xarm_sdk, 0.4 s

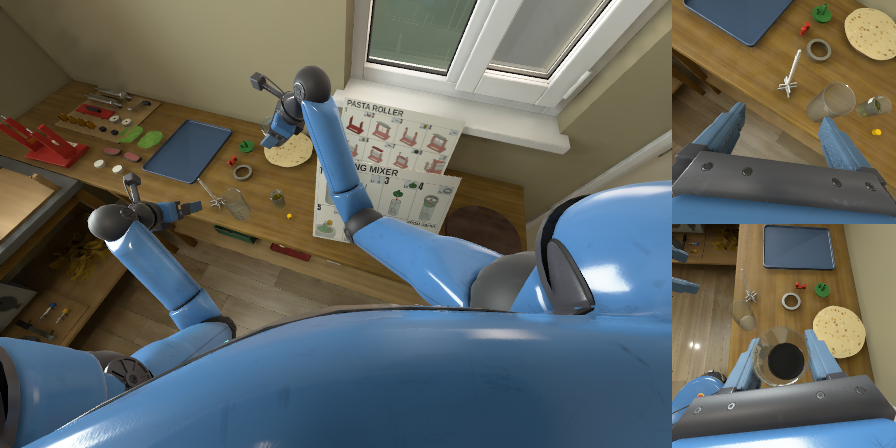R 635 52 334, 40 53 -75, 89 -40 19, 53. L 548 362 195, 64 -8 -77, -12 -99 0, 94. Base. Camera 93 -14 782, 45 -10 -89, -22 -98 0
right.set_servo_cartesian([634.7, 52.0, 333.7, 165.6, -39.2, 75.0])
right.set_gripper_position(475)
left.set_servo_cartesian([548.4, 362.2, 195.3, 179.9, -40.1, -6.9])
left.set_gripper_position(850)
base.move(0.0, 0.0, 0.0)

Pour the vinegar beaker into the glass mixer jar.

right.set_servo_cartesian([651.7, 152.5, 332.1, 164.7, -37.5, 86.0])
right.set_gripper_position(371)
left.set_servo_cartesian([548.3, 362.1, 195.4, 179.9, -40.1, -6.9])
base.move(0.0, 0.2, 0.0)
